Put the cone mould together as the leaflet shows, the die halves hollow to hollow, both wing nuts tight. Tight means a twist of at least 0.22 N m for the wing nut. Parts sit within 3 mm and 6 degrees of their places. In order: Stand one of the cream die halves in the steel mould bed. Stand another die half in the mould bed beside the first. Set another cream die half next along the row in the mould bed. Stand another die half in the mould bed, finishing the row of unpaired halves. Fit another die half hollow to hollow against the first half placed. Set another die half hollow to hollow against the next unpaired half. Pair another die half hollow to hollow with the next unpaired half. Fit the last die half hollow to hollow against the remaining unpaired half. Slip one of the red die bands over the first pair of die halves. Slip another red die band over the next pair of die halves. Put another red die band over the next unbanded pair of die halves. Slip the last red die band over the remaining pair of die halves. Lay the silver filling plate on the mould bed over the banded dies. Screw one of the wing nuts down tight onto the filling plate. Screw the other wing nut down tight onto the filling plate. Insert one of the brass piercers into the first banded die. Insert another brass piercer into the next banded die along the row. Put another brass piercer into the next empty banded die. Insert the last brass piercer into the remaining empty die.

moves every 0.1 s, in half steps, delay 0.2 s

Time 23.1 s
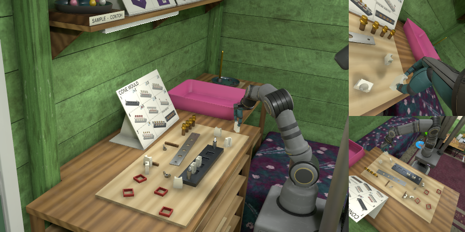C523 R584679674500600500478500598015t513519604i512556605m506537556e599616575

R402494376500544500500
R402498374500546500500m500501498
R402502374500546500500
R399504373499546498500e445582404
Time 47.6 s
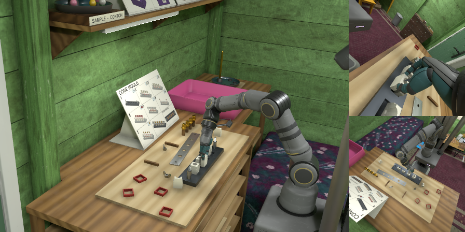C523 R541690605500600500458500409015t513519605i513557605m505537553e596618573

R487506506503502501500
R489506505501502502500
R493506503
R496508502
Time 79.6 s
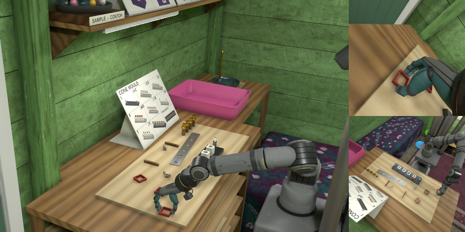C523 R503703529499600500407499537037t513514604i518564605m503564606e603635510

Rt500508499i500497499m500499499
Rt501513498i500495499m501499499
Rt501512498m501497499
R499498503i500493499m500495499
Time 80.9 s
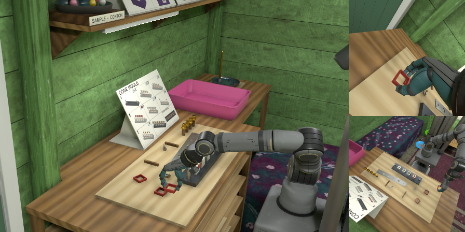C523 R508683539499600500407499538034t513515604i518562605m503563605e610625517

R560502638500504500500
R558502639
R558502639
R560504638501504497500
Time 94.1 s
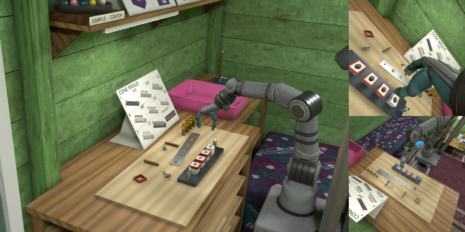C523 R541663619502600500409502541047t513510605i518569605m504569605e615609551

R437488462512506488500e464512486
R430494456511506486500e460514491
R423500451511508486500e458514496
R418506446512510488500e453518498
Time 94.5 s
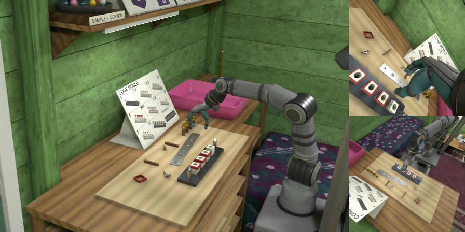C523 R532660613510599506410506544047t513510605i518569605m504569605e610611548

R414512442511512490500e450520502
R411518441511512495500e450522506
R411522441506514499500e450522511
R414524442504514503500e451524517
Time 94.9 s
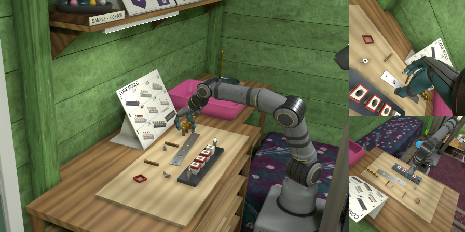C523 R518660604518598512414510550047t513510605i518569605m504569605e602614548

R418524444501516506500e453524523
R423522451497518512500e459524526
R430516456494518516500e465522528
R438510463491518518500e469520528
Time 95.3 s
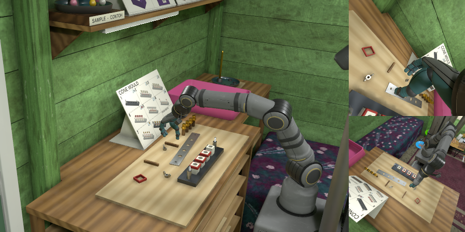C523 R503664594518597513419508557047t513510605i518569605m504569605e593618550

R446504471489518519500e474518528
R454500478489518519500e477516527
R462496485489516519500e483514524
R469492491490514516500e488510521
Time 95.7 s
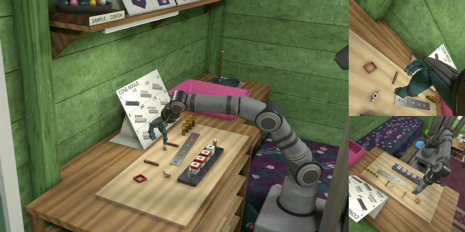C523 R492665588509599507425503566047t513510605i518569605m504569605e587622555

R478494495493510512500e491508518
R488496497495506507500
hold
R498500501
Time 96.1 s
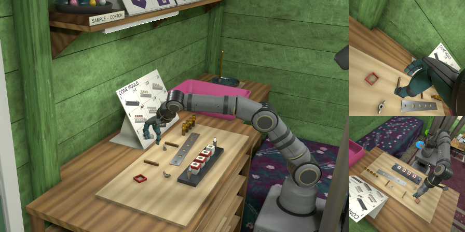C523 R486664586501600500431500572047t513510605i518569605m504569605e584624560

hold
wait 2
R490528494t500498500i500502500m500502500
R478556486t500497500i500503500m500503500
R463588478
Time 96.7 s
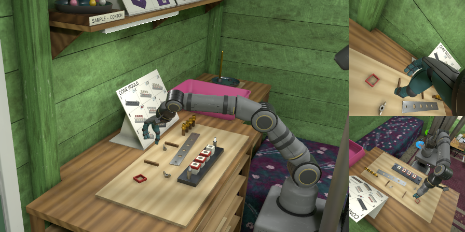C523 R486664586500600500431500572047t513510605i518569605m504569605e584625560

R457606474
R459620475
R466624481501502502500
R479610488
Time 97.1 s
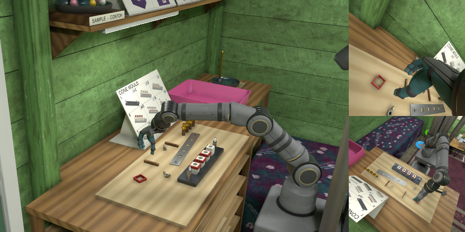C523 R481676583500600500431500572052t513507605i518572605m504572605e579629559

R490588494
R496554497
hold
hold
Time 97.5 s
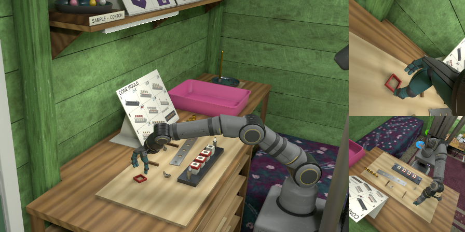C523 R476695580500600500432500573052t513507605i518572605m504572605e574636557

hold
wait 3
R501518502500498500500t500505500i500495500m500495500
R501532502
R501536502t500505500i500495500m500495500
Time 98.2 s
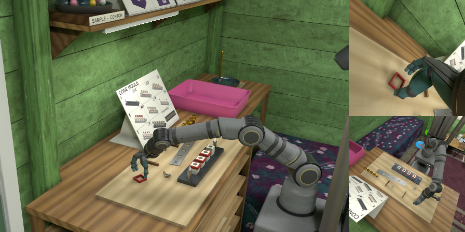C523 R476698580500600500432500573052t513507605i518572605m504572605e573637556

R501528502t500504500i500495500m500495500
R500518500t500504500i500495500m500495500
Rt500504500i500495500m500495500
Rt500504500i500495500m500495500
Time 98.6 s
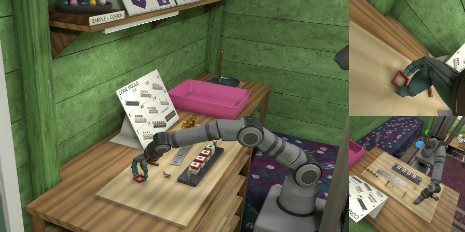C523 R476703580500600500431500572040t513512605i518565605m504565605e572638556

Rt500501500i500499500m500499500
Rt500505499i500498499m500499499
Rt500510498i500496499m500498499
Rt501512498i500494499m500497499
R501496502
R501470502i500492499m500495499
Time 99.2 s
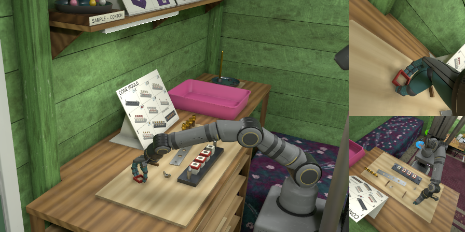C523 R476703580500600500431500572035t513514604i518562605m504563605e572638556

R507438505
R528418522500496500500
R558416543499492498500
R587440565499486498500
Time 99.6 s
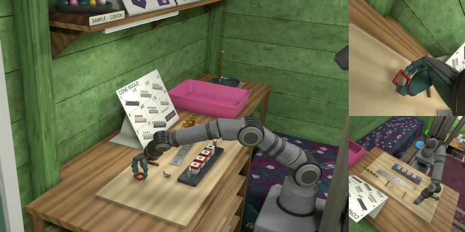C523 R477697580500600500431500572034t513515604i518562605m504562605e575634557

R606468577500484500500
R614492585500484500500
R620500587500484500500
R620504587499484498500
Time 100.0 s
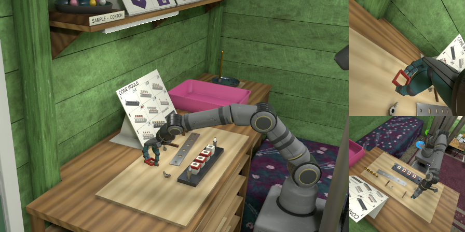C523 R491687591500600500425500567034t513515604i518562605m504562605e590620562

R620504587499482498500
R618504587499482498500
R618502587500482500500
R618502587500484500500
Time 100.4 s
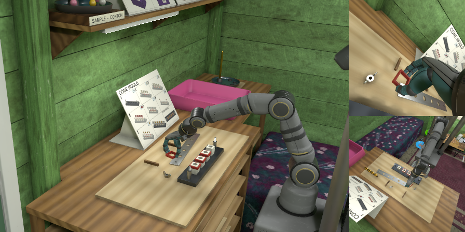C523 R510687604500600500420500560034t513515604i518562605m504562605e601614565

R617502586499484498500
R617502586499482498500
R613502583500482500500
R597504571500484500500
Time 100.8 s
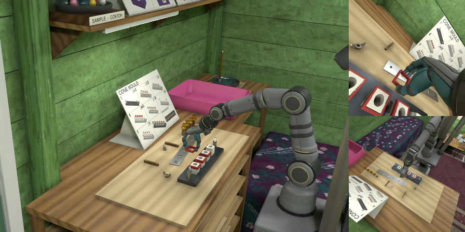C523 R533687621500600500414500551034t513515604i518562605m504562605e615610568

R573510554502488499500
R542510531
R519508515
hold
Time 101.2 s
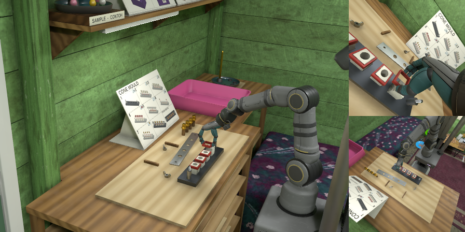C523 R549688633500600500410500543034t513515604i518562605m504562605e619609569

hold
R500502500
hold
hold
R500504500498500501500
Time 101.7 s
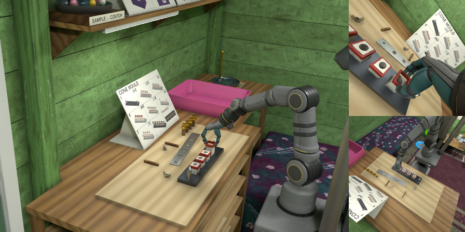C523 R550688634500600500409500542034t513515604i518562605m504562605e619609569

R501506502496500502500
R501510502
R501514502
R500516500
R500518500
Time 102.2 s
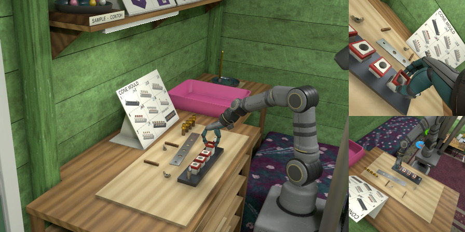C523 R550690634499600499409500542034t513515604i518562605m504562605e618610570

R500516500
R500516500
R500516500
R500514500
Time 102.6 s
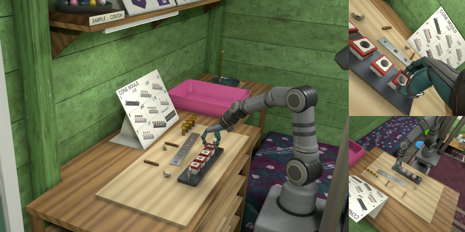C523 R550692634499600499409500542034t513515604i518562605m504562605e618610571

hold
hold
R500502500t500510499i499494499
Rt500504500i500497500m500498500
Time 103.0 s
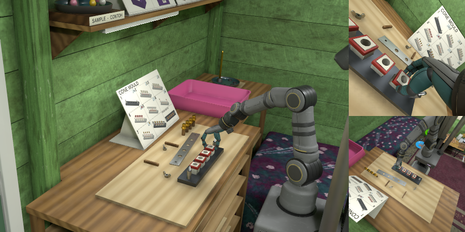C523 R550693634499600499409500542036t513514605i518562605m504563605e617610572

Rt500499500i500501500m500501500
hold
R500500500t500498500i500502500m500502500
R500496500t500498500i500502500m500502500
R500486500t500496500i500504500m500504500
R495478504t500498500i500503500m500503500
R479474517500498500500t500497500i500505500m500505500
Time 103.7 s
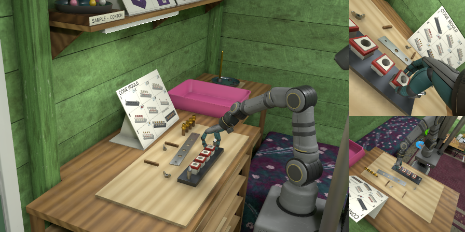C523 R550692634499600499409500542041t513511605i518565605m503565605e618610571

R457474534500496500500
R425484556502494499500
R403496571502494499500
R393518578502494499500
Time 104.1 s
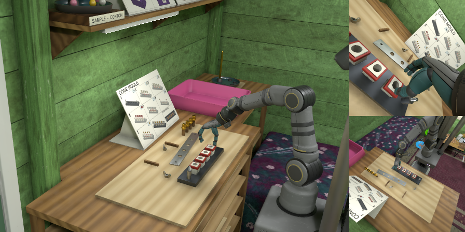C523 R544687639500600499409500541048t513509605i518570605m503570605e614611575

R399536576503494501500
R425556556
R456564532
R480550514
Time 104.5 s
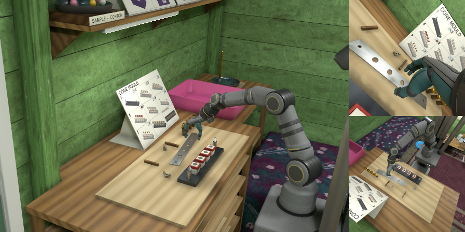C523 R528691650501600499407501537049t513509605i518570605m503570605e604619586

R494528505
hold
hold
hold
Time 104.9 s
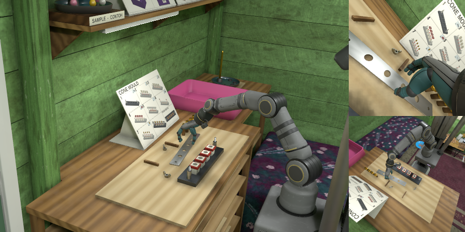C523 R524698653500600500407500537049t513509605i518570605m503570605e599625591

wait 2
R500508500500498500500t500501500i500499500m500498500
R502514499
R502524499m500499500
R500532500t500503500i500497500m500497500
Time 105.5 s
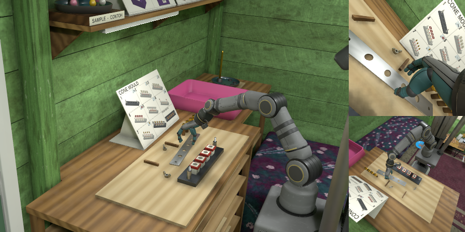C523 R525699653500600500407500537047t513509605i518569605m503569605e599625592

R500532500t500505500i500495500m500495500
R500526500i500495500m500495500
Rt500504500i500495500m500495500
Rt500499500i500499500m500499500
